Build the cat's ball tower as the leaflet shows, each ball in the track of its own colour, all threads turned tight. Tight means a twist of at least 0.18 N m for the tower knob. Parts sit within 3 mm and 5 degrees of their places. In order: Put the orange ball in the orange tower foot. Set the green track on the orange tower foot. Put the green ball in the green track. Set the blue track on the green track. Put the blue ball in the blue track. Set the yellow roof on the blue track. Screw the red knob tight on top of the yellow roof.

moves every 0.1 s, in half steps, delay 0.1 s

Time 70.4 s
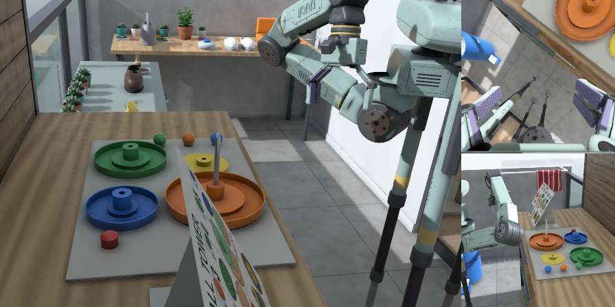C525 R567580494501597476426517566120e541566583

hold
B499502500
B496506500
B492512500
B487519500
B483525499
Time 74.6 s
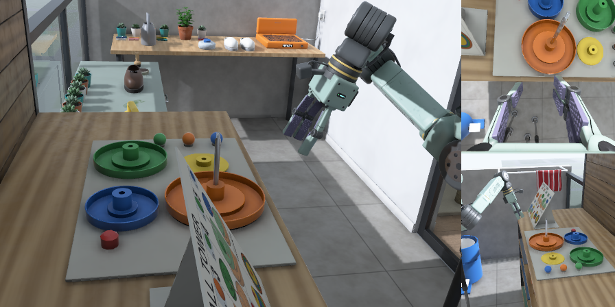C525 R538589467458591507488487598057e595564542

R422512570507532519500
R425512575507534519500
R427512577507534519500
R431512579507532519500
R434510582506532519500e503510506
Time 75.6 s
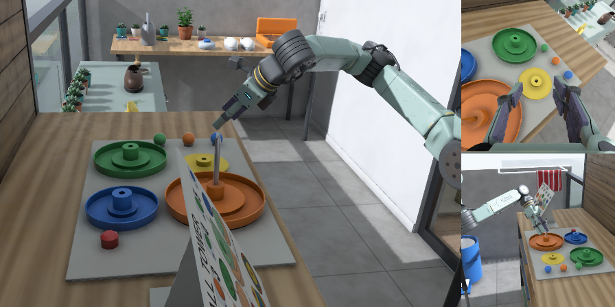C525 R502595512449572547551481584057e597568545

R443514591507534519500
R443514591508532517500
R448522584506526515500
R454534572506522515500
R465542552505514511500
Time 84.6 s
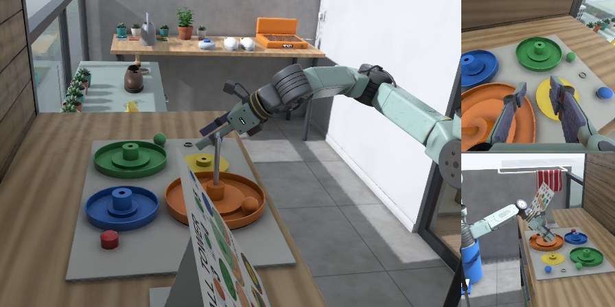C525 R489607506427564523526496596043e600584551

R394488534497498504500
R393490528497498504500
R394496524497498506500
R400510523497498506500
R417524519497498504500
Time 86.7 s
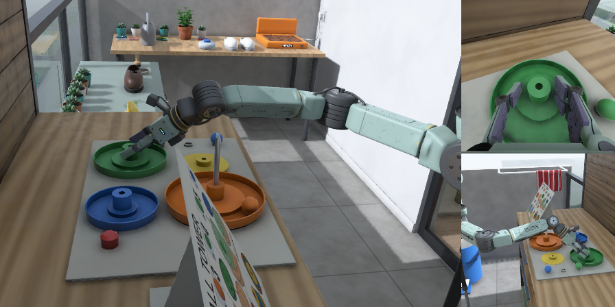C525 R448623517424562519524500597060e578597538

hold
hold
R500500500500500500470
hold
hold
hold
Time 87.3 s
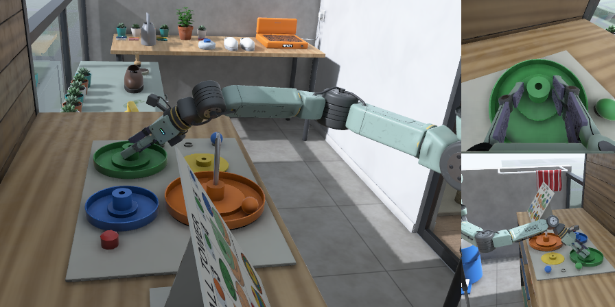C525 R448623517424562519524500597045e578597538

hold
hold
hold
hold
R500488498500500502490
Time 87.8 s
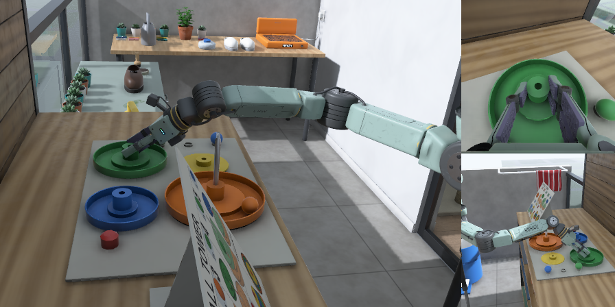C525 R448623517424562519523499597037e578597538

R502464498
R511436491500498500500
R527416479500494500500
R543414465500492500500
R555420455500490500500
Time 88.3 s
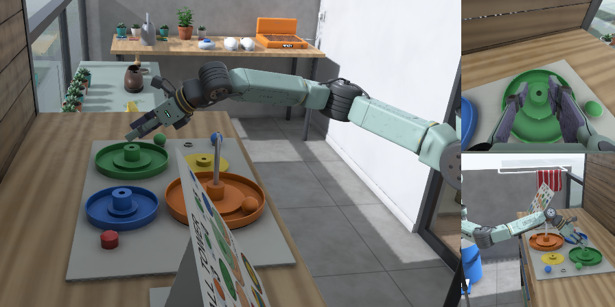C525 R453606513422561516520500598037e581589540

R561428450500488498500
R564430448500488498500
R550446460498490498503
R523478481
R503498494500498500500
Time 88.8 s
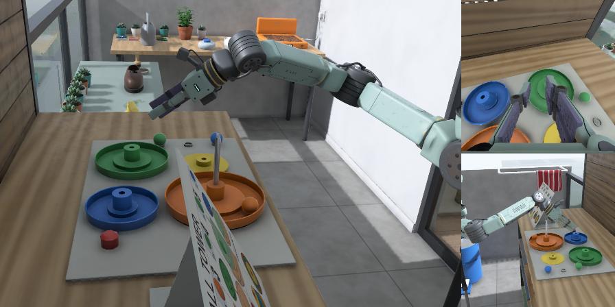C525 R467591502422562509512500599030e587581543

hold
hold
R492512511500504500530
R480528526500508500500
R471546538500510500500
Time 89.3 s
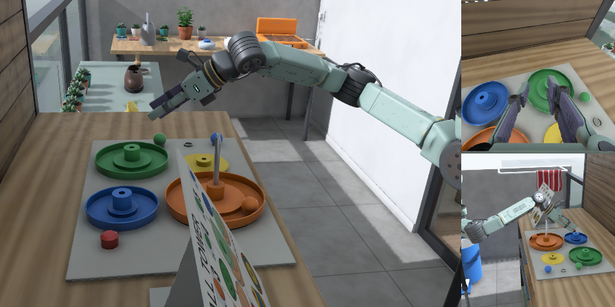C525 R464594505422561511514500599040e586582543

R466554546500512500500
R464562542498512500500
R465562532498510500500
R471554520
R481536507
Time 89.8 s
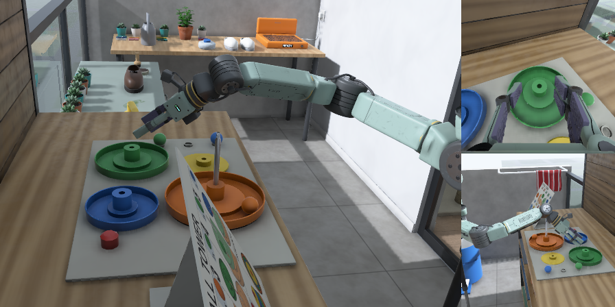C525 R455609514424562518523501597060e582590541

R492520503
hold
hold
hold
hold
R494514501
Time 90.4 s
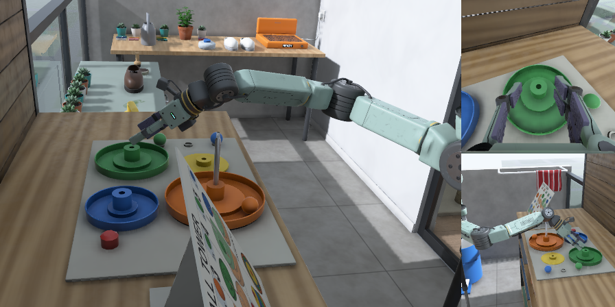C525 R454612514423562518523501597060e582591541

R487530504
R483540506
R483540504
R483534504
R487526504
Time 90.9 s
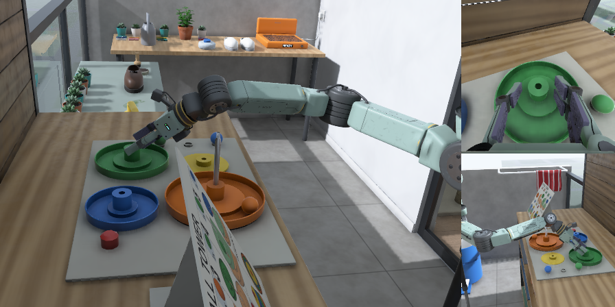C525 R450621516423562518523501597060e580596539

R494516501
R498504500
hold
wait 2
R500500500500500500470
hold
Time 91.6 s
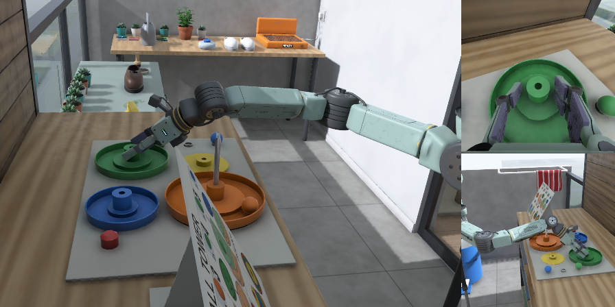C525 R449623516423562518523501597060e579597539

hold
hold
hold
hold
hold
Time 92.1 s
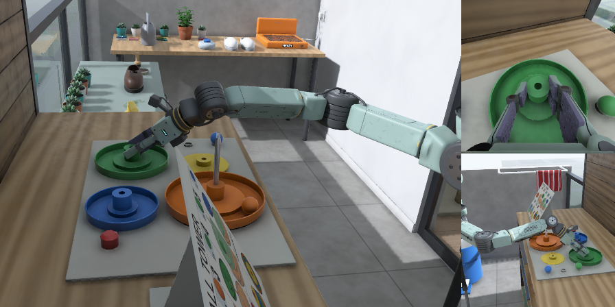C525 R449623516423562518523501597037e579597539

hold
R500496500500500500490
R502476498
R504450497
R518426486500496500500
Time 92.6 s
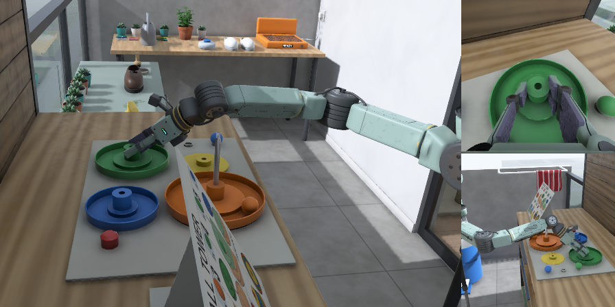C525 R449619516423562518523501597037e579595539

R532414474500494500500
R548414462500490500500
R557424455500488500500
R561428450500488500500
R563428450500488500500
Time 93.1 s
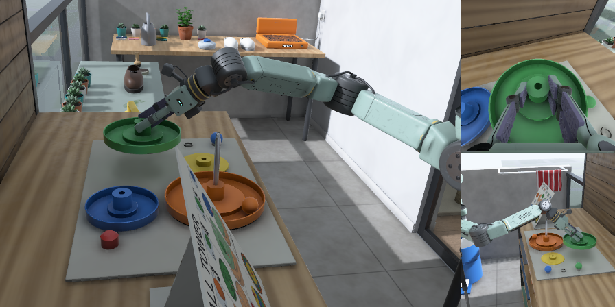C525 R461598507422562512515500599037e585584542

R564426448500488500500
R566428448500488498500
R566436446500488498500
R570444445500490500500
R575462439500492500500
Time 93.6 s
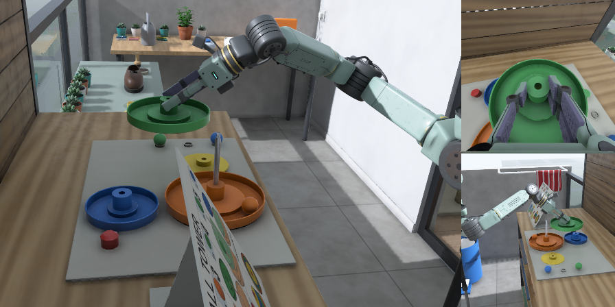C525 R478579492421562503504500600037e592574544

R580480434
R580498434
R575510439498498498500
R561514450
R539510467
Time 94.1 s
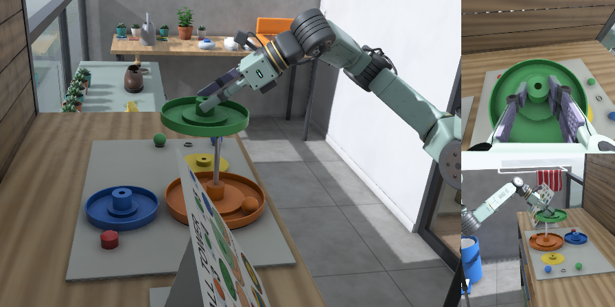C525 R499577475421562501501500600037e596570545

R521506481500500500500
hold
hold
hold
hold
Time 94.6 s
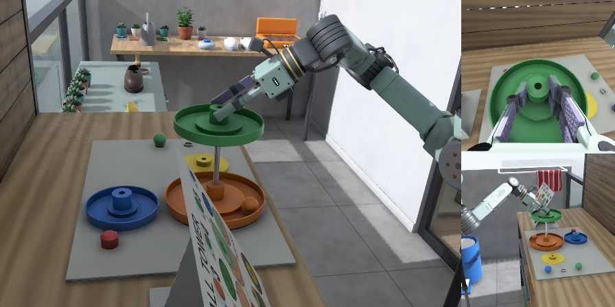C525 R503578472421562501501500600037e596569545

hold
R502504500
R502510500
R500512500
R500510500
R500510500
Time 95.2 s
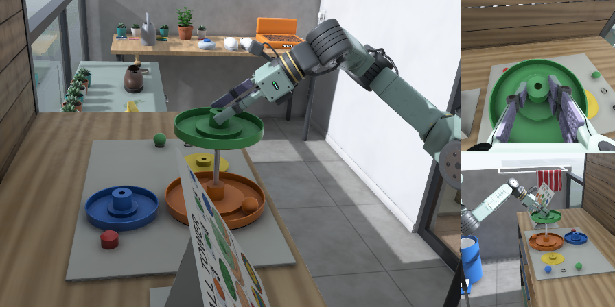C525 R503580472421562501501500600037e596570545

R500510500
R500510500
R500512500
R500512500
R500510500
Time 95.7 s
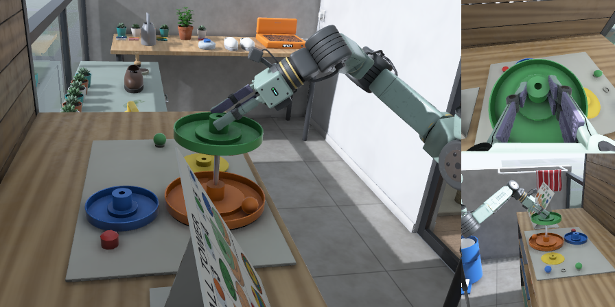C525 R503583472421562501501500600037e596572546

R502506500
hold
R500500500
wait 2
R500512500
R500532500
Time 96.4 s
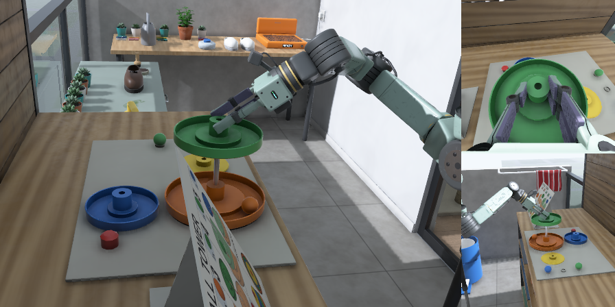C525 R503584472421562501501500600037e596572546

R500554500
R500570500
R500576500
R500576500
R502564500
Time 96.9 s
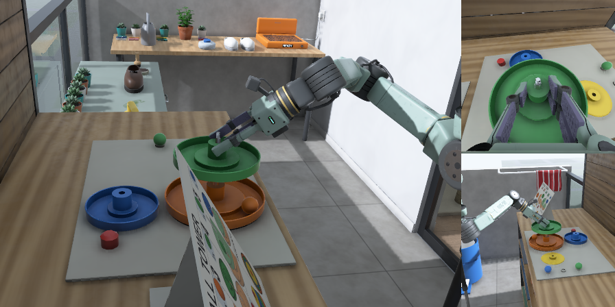C525 R503601472421562501501500600037e596581549

R502548500
R500526498
R500510498
hold
hold
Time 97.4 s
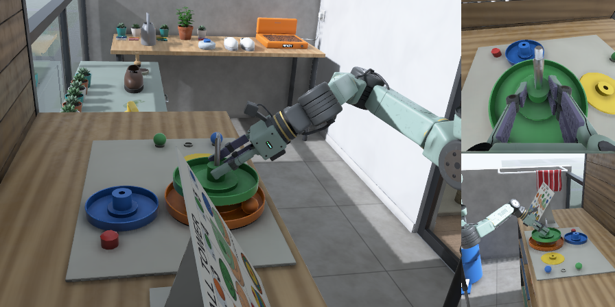C525 R503610472421562501501500600037e596585549

R500498500500500500519
hold
hold
hold
hold
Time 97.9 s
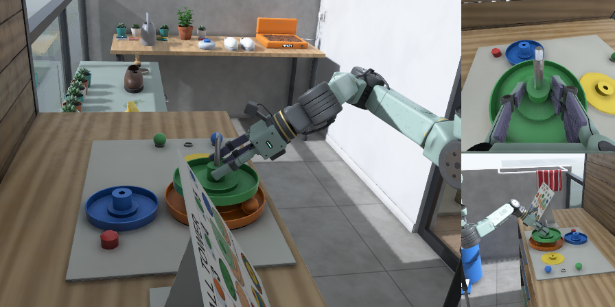C525 R503610472421562501501500600056e596585549

hold
R504496501
R518482500
R531464506
R539446525500502500500
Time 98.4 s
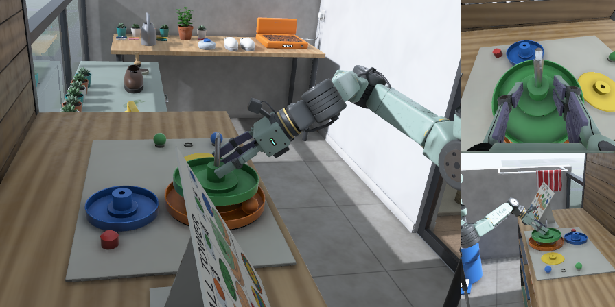C525 R507606472421562501501500600056e598583550

R538442548502506500500
R514464575504508501500
R485492593506510499500e553504523
R468506601504510499500
R462510600504510501500
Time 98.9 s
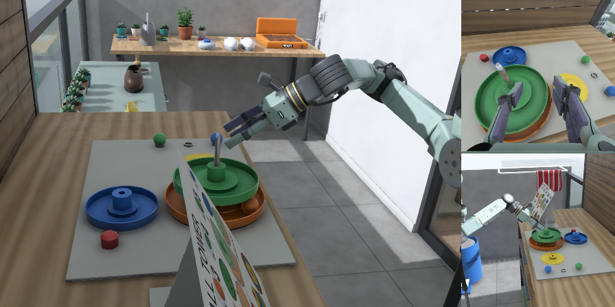C525 R508599492422562508508497600056e612582555

R456514599506512501500
R453514593506512501500
R446514590506510501500
R438514588506510501500
R433514580506510501500
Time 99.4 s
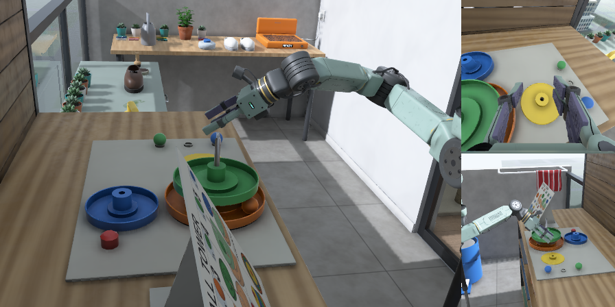C525 R494602518423561519518492598056e613586557

R429514575506512501500
R425514575506512503500
R424516570506510503500
R429526563506508501500
R437536550504508501500
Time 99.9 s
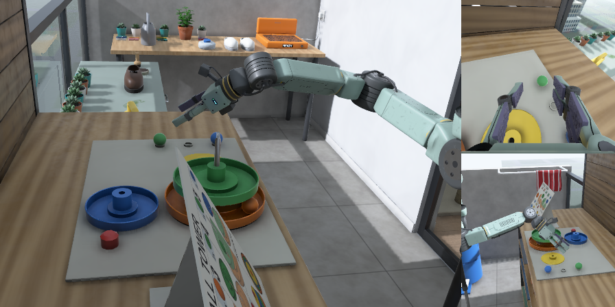C525 R474607538425560529527487596056e602589553

R456540530
R472536514
R487520504
R496506499
hold
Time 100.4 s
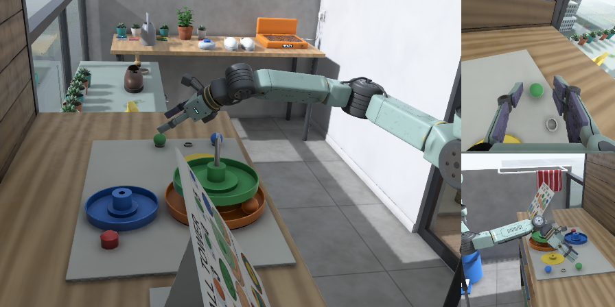C525 R467614543426559531529487595056e598593551

hold
hold
R494516501
R485530504
R481540507
R483538508e489512494
